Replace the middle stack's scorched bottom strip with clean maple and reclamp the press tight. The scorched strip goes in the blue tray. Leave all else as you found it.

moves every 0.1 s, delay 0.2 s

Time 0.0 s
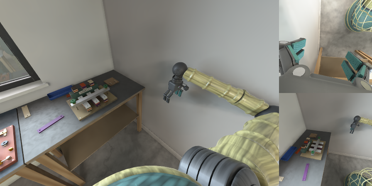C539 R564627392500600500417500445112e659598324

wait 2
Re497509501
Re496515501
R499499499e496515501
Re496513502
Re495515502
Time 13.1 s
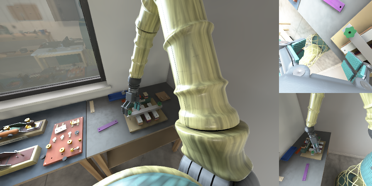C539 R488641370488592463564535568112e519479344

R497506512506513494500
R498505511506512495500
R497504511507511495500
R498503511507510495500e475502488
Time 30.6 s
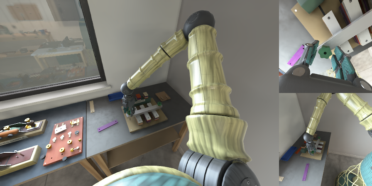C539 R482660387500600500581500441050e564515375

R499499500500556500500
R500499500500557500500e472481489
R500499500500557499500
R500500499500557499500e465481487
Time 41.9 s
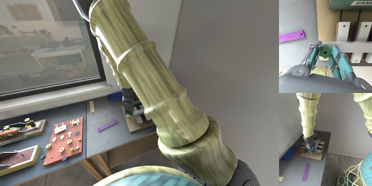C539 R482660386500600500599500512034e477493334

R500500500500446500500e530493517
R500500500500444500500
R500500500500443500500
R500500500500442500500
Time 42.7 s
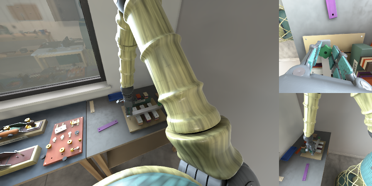C539 R482660387500600500486500599034e499490347

R500500500499443500500e529502514
R500500499499443500500
R500500499500443500500e532505516
R500500499499443500500
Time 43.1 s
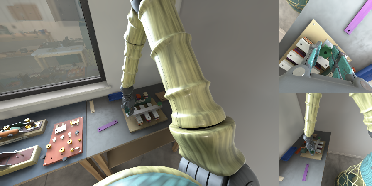C539 R482659387500600500416500554034e510490352

R500500499499443500500
R500500499499443500500
R500500499499443500500
R500500499499443500500e541516518
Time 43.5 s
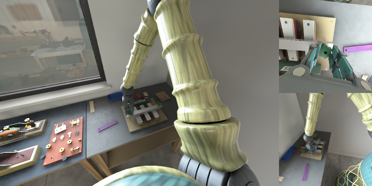C539 R482659387500600500404500472034e523492358

R500500499499443500500e543519519
R501501499499443500500e542521518
R500501499500443500500e539522517
R500501499500443500500
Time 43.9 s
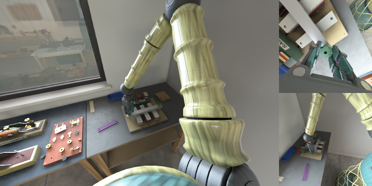C539 R482659387500600500458500409034e540498365

R500501500499444500500e533524514
R500501500499444500500
R500501500500445500500e526520509
R501500500500445500500
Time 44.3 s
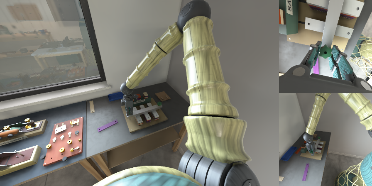C539 R482659387500600500539500408034e555507372

R501498500499447500500e521516506
R500497500500458500500e516512505
R500496500500471500500
R500497500500485500500
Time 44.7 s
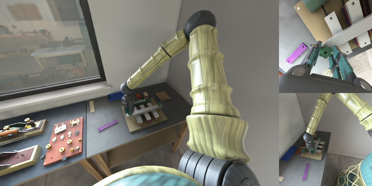C539 R482659387500600500593500463034e565514375

R500499499
hold
hold
hold
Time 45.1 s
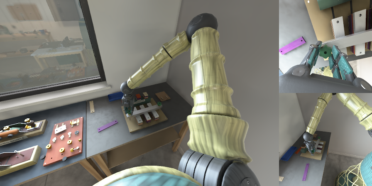C539 R482658387500600500598500482034e568517375

hold
R500494500
R500487499500501500500
R501482493500509500500e507489492
R502483486500519500500e504486490
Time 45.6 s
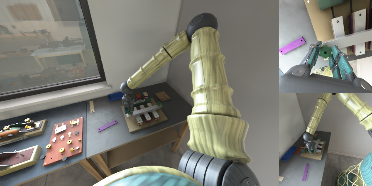C539 R482657387500600500598500482034e568516375

R504493479500530499500e495483491
R506504473500539499500
R506517473500542500500
R506527474500540500500e467492500
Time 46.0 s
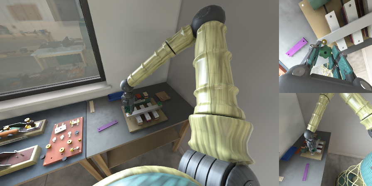C539 R483651382500600500590500457034e569510372

R506535476499536500500e462501505
R505543482499527500500e458511510
R503545490500517500500e459519513
R501539495500508500500e469521512
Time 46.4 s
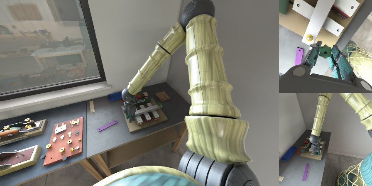C539 R486662371500600500551500414034e555506371

R500527498e481518509
R500515499e491511506
R500506500e496505503
Re499502501
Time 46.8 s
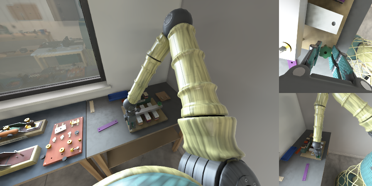C539 R487679368500600499537499407034e542514376

hold
hold
R500501500500500500514
hold
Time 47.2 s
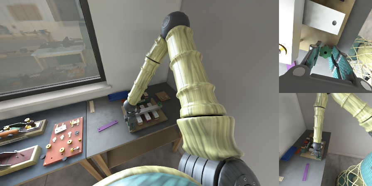C539 R487680368500600500537500407034e541515377

hold
R500499499
hold
hold
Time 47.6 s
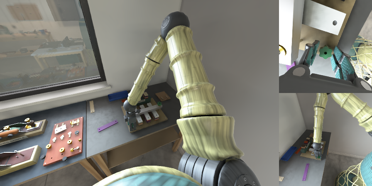C539 R487681368500600500537500407048e540515377

hold
R500494500
R500486500
R500473499e517482490
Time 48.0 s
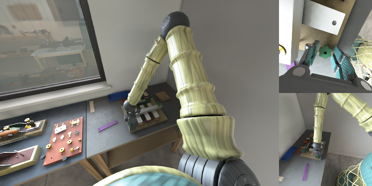C539 R487680368500600500537500407048e540515377

R500462500500501500510e525476486
R501460501500506500500e528475484
R505464503500514500500e526478484
R511473508500530499500e522480485
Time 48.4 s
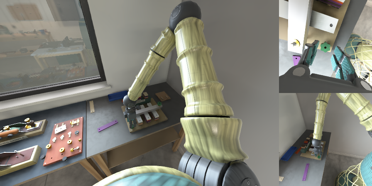C539 R487668368500600500536500407057e547508373

R516479513500545499500e515480485
R519486515500552500500e508481485
R520488516500553500500e502481485
R520491515500553499500e497482485
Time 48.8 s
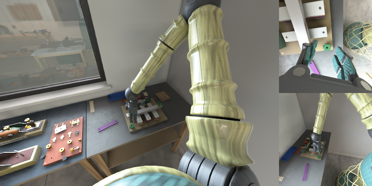C539 R493657372500600500486500401058e557499366

R520492515500553499500e493483485
R520493515500553499500e490483486
R520493515500553499500e488484487
R520495515500554499500e487486488
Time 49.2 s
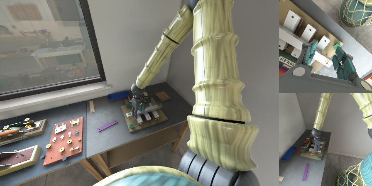C539 R502653379500600500419500441058e557491359

R520495515501554500500e486488489
R520495515501553500500e486489490
R520496514500553499500e485491492
R520497514500553499500e486494494
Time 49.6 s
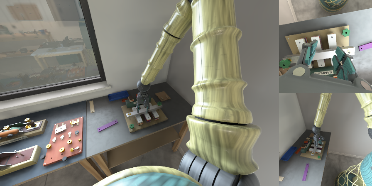C539 R510651385500600500401500517058e552485354

R520497515500553499500
R520497515500553500500
R520498515500553500500
R520498515500553499500e485499498
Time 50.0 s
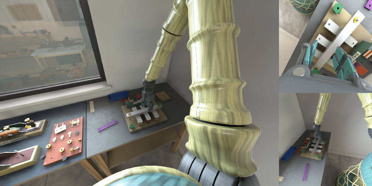C539 R519649392500600499444500583058e547482351

R520499515500553499500e485500499
R520499515501553499500e485501500
R520499515501553499500
R520500514500553500500
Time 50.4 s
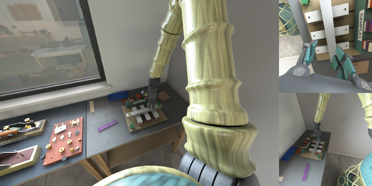C539 R528649398500600499520501598058e542481351

R520501515500553500500
R520502515500553499500e480507505
R520502515500553499500
R520504514501552499500
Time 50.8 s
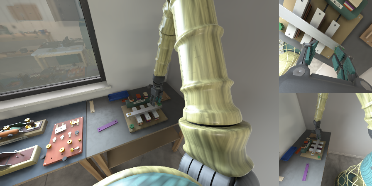C539 R537649405500600499584501554058e535483352

R519507513501549499500
R514511511500539500500e476518511
R510515507500527500500e474521512
R505518504501514499500e477521512
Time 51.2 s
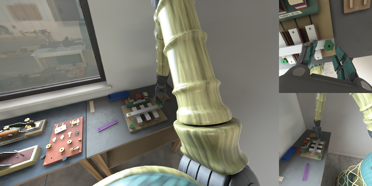C539 R545652411500600500598500482058e525488355

R502518501501504499500e484518511
R499513499e488513507
R499507499e492508504
Re496503501
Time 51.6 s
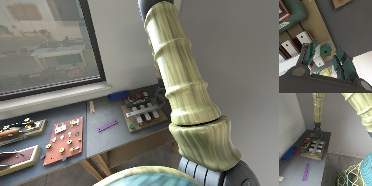C539 R547659413500600500593500464058e516497360

R500500499
hold
hold
hold
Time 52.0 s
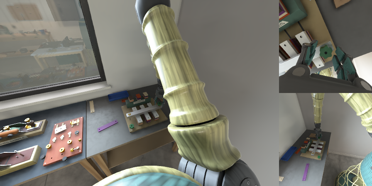C539 R547660412500600500594500465058e514499361

R501500499e497502500
R501500499500500500467e495502500
R501499499e496502500
hold
hold
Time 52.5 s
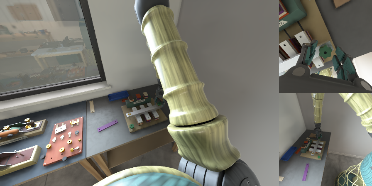C539 R547660412500600500594500465057e513499361

hold
hold
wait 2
R500500499500482500500e499500500
R501500499500462500500
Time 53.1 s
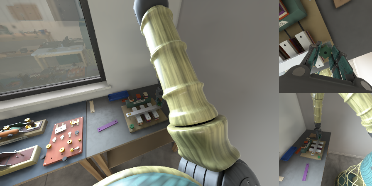C539 R547660412500600500594500465034e513499361

R501500499499448500500
R501500499499442500500
R501500499499439500500
R501500499499439500500
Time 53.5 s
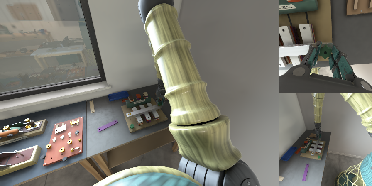C539 R548660413500600500599500510034e519498361

R501500499499440500500
R501500499500440500500e541496501
R501500499499440501500
R501500499499440500500
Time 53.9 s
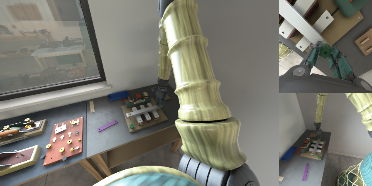C539 R547660412500600500554500584034e534494362

R501500499499440500500
R501500499499440500500
R501500499499440500500e539504500
R501501499499440500500
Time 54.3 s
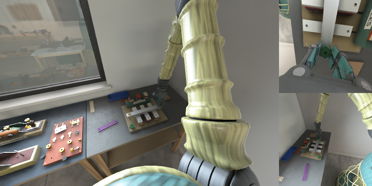C539 R547660412500600500468500595034e550493362

R501501499499440500500
R501501499499440500500
R501501499499440500500
R501501499499440500500e546514498
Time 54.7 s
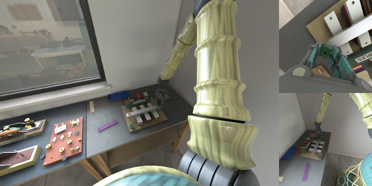C539 R547660412500600500406500535034e565495361

R500501499499440500500
R500501499499440500500e547520498
R500501499500440500500
R500501499500440500500e545525496
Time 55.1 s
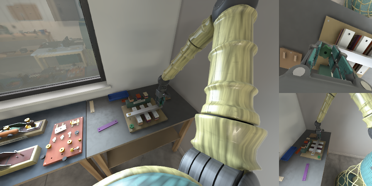C539 R547660412500600500414500449034e583500360

R500501499500441500500
R500501499500442500500e538527496
R499501499500444500500
R499501499500445500500e530525497
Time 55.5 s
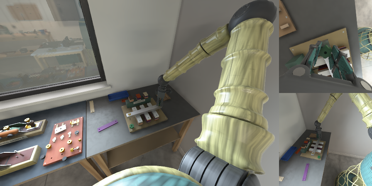C539 R547659412500600500496500400034e606512358

R499501499499446501500
R500501498499446501500e524523497
R500501498500453500500
R499501498499466500500e514515498
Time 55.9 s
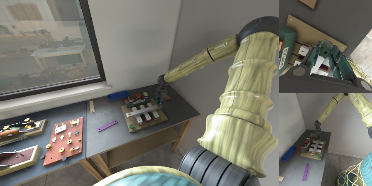C539 R547660413500600500563500422034e615519357

R499501498499480500516
hold
hold
R499500499500500500500
